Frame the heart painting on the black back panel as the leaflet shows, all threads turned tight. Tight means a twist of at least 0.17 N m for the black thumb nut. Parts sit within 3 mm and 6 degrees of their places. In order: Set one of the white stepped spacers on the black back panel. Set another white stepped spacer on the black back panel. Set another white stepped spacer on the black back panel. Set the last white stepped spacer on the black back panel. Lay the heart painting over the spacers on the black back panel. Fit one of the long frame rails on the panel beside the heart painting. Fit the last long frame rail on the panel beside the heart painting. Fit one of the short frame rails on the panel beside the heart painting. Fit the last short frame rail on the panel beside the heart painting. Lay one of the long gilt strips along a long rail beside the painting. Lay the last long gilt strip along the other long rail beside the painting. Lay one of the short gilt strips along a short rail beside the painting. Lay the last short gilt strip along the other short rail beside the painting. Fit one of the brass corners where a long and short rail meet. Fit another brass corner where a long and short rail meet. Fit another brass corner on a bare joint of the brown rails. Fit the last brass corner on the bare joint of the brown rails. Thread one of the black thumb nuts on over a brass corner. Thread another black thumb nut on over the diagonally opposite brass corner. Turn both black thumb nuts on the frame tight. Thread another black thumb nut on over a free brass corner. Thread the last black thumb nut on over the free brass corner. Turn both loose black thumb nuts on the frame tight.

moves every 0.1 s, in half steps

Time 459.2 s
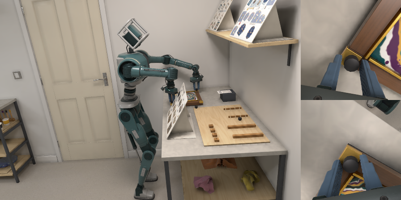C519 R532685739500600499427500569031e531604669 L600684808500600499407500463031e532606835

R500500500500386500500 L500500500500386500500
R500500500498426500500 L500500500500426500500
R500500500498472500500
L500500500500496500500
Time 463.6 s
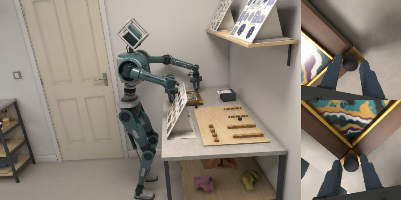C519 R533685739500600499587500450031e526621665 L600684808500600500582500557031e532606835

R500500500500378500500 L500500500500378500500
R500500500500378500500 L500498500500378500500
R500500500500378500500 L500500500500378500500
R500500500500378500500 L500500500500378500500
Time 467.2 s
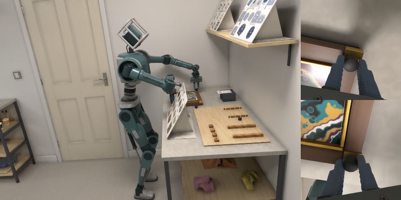C519 R533685739500600499533499406024e524625665 L599684808500600500600500491023e532606835

hold
hold
hold
hold
R500500500500520500500 L500500500500522500500
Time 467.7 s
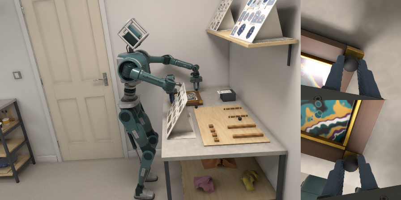C519 R533685739500600499547499412024e524624665 L599684808500600500600500505023e532606835

R500500502500540500500 L500500500500544500500
R500500502500550500500 L500500500500556500500
R500500502500550500500 L500500500500558500500
R500500502500548500500 L500500500500556500500
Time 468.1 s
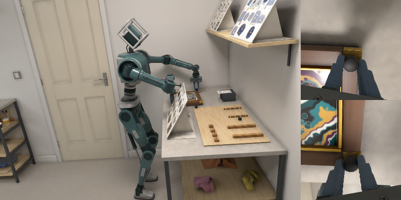C519 R533685739500600499517499401024e523627665 L599684808500600500595500470023e532607835

R500500502500544500500 L500500500500548500500
R500500502500528500500 L500500500500532500500
hold
hold
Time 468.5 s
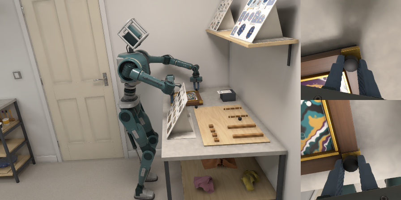C519 R533685739500600499497499400024e522628665 L600684808500600500586500450023e532607835

hold
R500500502500502500510 L500500500500502500511
hold
hold
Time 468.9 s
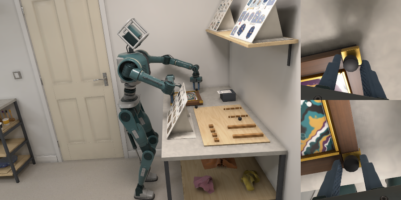C519 R533685739500600499496499400034e522628665 L600684808500600500586500449034e532607835

hold
hold
hold
R500472500 L498480488500494500500
R500442500 L494462471500486500500
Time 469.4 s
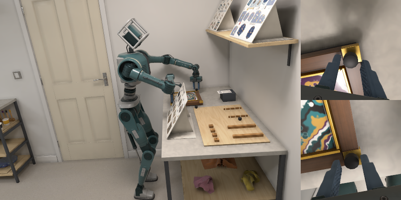C519 R533681739500600499496499400034e523628666 L599682806500600500587500452034e532606835

R500412500 L489460437500470500500
R500396498 L482470406500454500500
R498394486e526430486 L477484384500444500500
R495406466500498500503e524418468 L476492376500438500500
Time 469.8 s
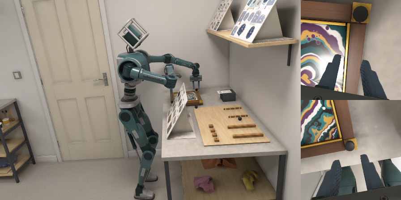C519 R532660737500600499496499400034e527617664 L595676786500600500599500484034e535604832

R488430429498494500500e508428430 L475498374500436500500e533502447
R480454394498492502500e487440395 L475500372500436500500
R475476372500490502500e463462372 L473500371498436500500
R472492363500490502500 L473500371498434500500
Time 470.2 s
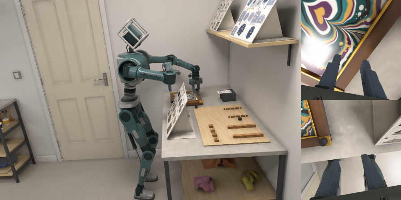C519 R528651715500600500503500400037e525604645 L589676759500600499595501530034e542605819

R472500363498490502500 L475500374500436500500
R473502360498490502500 L475500374500436500500
R473502358498488500500 L475502372500436500500
R471502361498488500500 L476502376500438500500
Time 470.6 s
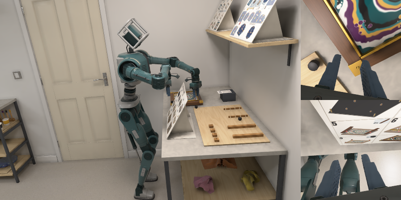C519 R522651686500600499510499401037e505603617 L584676732499600500572501570034e547608800

R471502361498490502500 L477508384500442498500
R471502361500490502500 L479516396500448498500
R474500362500490500500 L485526425500462500500
R474498362498488500500 L492530457500476500500
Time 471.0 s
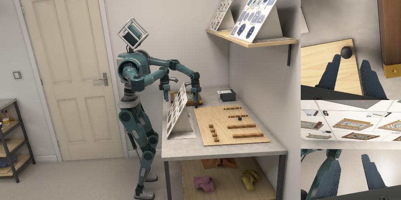C519 R516651656499600500518500402037e473598600 L579680713499600500545500589034e546611781

R474498362498488500500 L498522484
R476498364498488500500 L499508496498498498500
R474502366500490500500
R475506368502490500500
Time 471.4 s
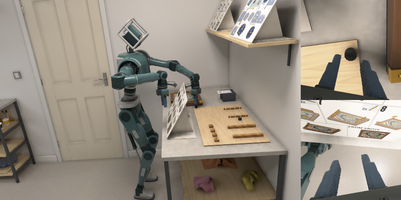C519 R510651628499600500525500403037e445590598 L579682712500600499543501590034e546613779

R474504364502490500500
R474502362500490500500
R474500362498490500500e461490512
R473502360498488500500e473500508
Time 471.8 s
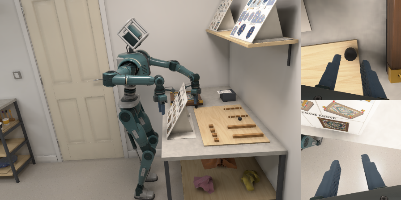C519 R504651599499600501532501405037e432586601 L579682712500600499543501590034e546613779

R473502360500488500500
R474502362500490500500
R476500364498490500500
R476502364498488500500
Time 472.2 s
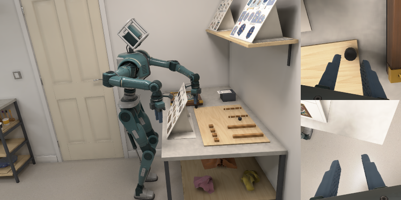C519 R498651570499600502539502408037e431586601 L579682712500600499543501590034e546613779

R476508366498488500500
R479518374498490500500
R486532393496490501500
R491546414494492501500
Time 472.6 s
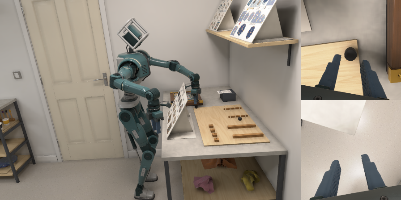C519 R494656545499600501546501411037e442590599 L579682712500600499543501590034e546613779

R497568450
R501584480
R503580495
R502562500
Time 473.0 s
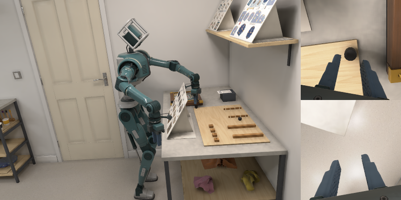C519 R493672540499600499547500412037e451594598 L579682712500600499543501590034e546613779

R500534502
R500512502
hold
hold
L500514500500496500500
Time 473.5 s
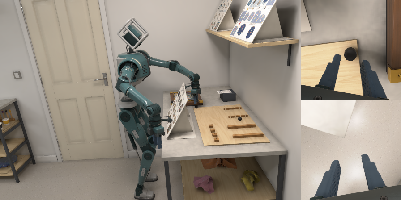C519 R493674540499600499547500412037e452595598 L579682712500600499543501590034e546613779

L500528498500494500500
L500536500
L500532498500498500500
L500526500
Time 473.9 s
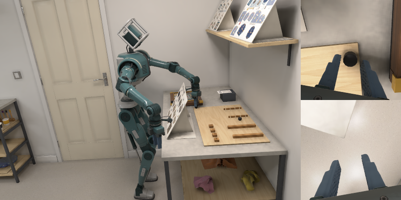C519 R493674540499600499547500412037e452595598 L579688712499600499540501592034e544616777

L500516500
L500508500
L500504500
hold
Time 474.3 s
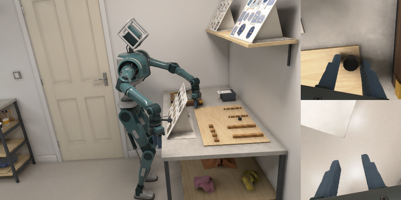C519 R493674540499600499547500412037e452595598 L579691712500600499540501592034e544617776

hold
L500500500500500500479
hold
hold
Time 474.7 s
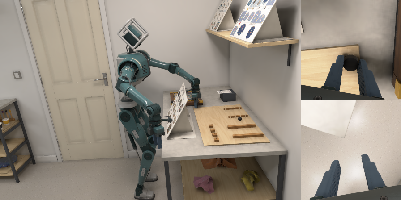C519 R493674540499600499547500412037e452595598 L579691712500600499540501592024e544617776

hold
hold
hold
R498490502500484500500 L500474500
R498480502502468500500 L502446500500494500500
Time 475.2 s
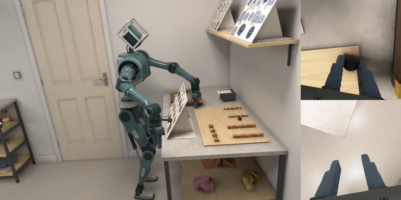C519 R493674540499600499550500414037e451595598 L579689712500600499540501592023e544616777

R496478503502464500500 L508430503500466500500
R499482504502470500500 L515438506500434500500
R501490504502482500500 L520454509500412500500
L522470511500400500500
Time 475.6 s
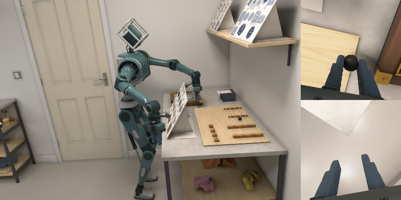C519 R493670541499600501567501426037e450594598 L582677713500600499499501600023e546610779

R500500500500498500500 L524482511500396500500
L525488508500394500500
L524494509500394500500
L524498509500394500500
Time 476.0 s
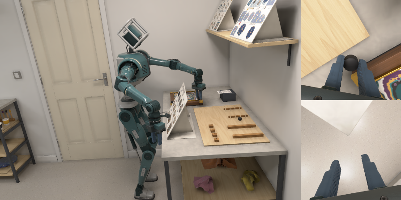C519 R493670541499600501568501427037e450594598 L587673715500600499430501571023e546610779

L524500511500394500500
L524500511500394500500
L524500509500394500500
L524500509500400500500
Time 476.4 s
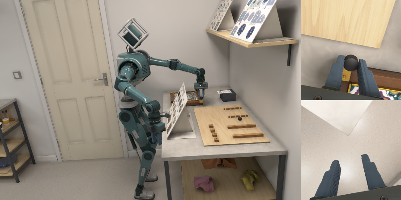C519 R493670541499600501568501427037e450594598 L592674717500600499400500502023e546610777

L519500507500418500500
L513500506500440498500
L507500503500468498500
L502500502500488500500
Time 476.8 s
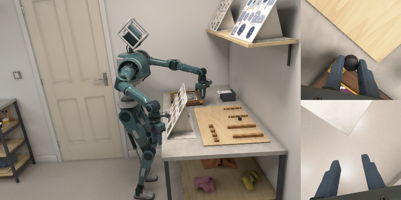C519 R493670541499600501568501427037e450594598 L595674718500600499409500458023e546610776

hold
hold
hold
B500499505
B499497513
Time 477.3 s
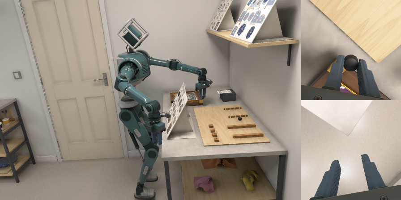C519 R494670541499600501568501427037e450594598 L595674719500600499410500456023e546610776

B498494523
B498491532
B497489541
B497487548
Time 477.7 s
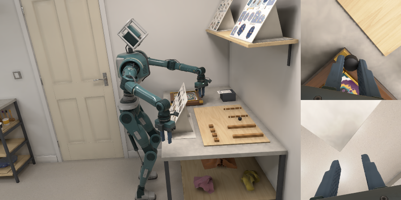C519 R509670542499600501575501433037e461594595 L595674728500600499414500449023e540610781

B496486556
B496484563
B496482569
B496480573
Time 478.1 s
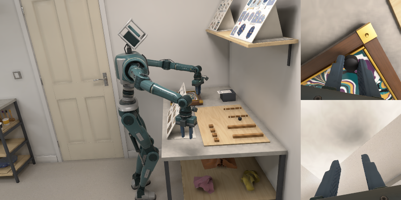C519 R540670550499600500585501448037e484594593 L591674748500600499425500434023e528610790

B495479577
B495479581
B496479583
B496478584
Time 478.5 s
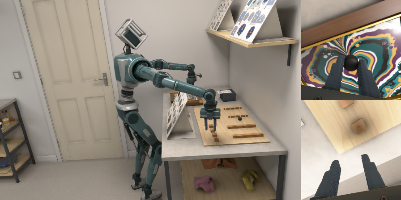C519 R578670567499600500595501469037e513594596 L581673772501600499443500418023e510610797

B495478583
B495479581
B495480579
B496480576
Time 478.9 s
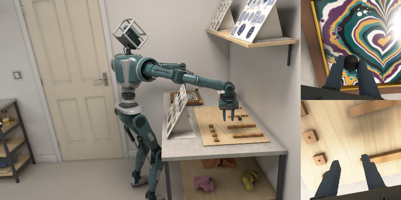C519 R612670594499600500600501493037e541594606 L565674793501600499464500407023e490610801

B496481571
B496483565
B496485558
B497487551
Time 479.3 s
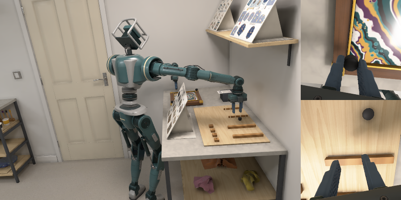C519 R633670621499600500599501513037e562594619 L549674807501600500483500401023e473610800

B497489544
B498491535
B498493526
B499495516
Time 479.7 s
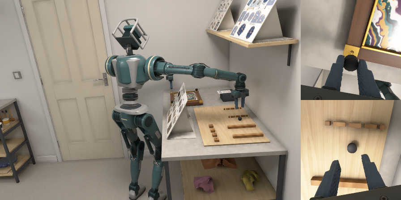C519 R643670638499600500597501524037e573594628 L539674813501600500494500400023e465610798

B499498507
hold
hold
hold
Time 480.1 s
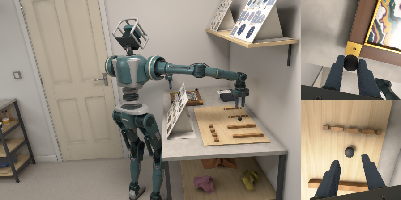C519 R644670639499600500597501525037e574594628 L537674814501600500495500400023e464610798

hold
R500524493500484500500 L506510495
R499546486499470498500 L511518492
R499556486499466498500 L510516490
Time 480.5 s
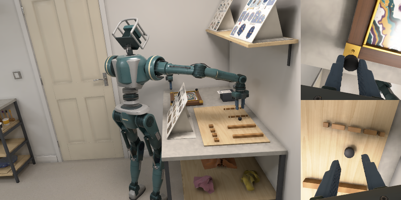C519 R644674638500600499594501535037e574595629 L539675813501600500495500400023e465611796

R499550486499470498500 L505506496
R498530491500482500500
hold
hold
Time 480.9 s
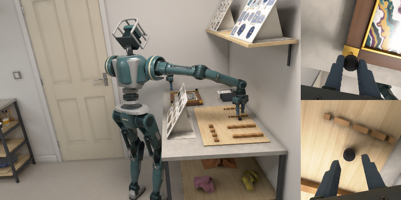C519 R644681636500600499588501548037e575598631 L539676812501600500495500400023e466611796

hold
R499514498
R498528497
R498536497
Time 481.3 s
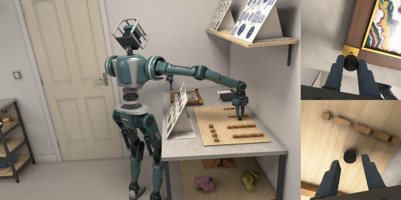C519 R644685635500600499588501548037e575599632 L539676812501600500495500400023e466611796

R499534498
R499526498
R500518500
R500510500
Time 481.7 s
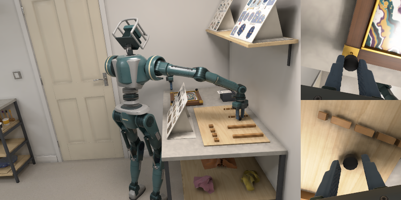C519 R643690635500600499588501548037e576602635 L539676812501600500495500400023e466611796

hold
hold
R500500500500500500477
hold
hold
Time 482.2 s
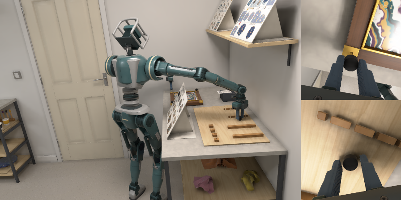C519 R643690635500600499588500548027e576602635 L539676812501600500495500400023e466611796

hold
hold
hold
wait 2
R500476500
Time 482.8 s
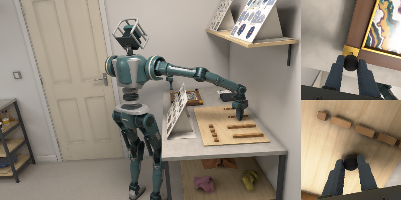C519 R643690635500600499588501548023e576602635 L539676812501600500495500400023e466611796

R498450504500498500500
R489428526500486500500
R479424556500468500500
R465440584500448500500
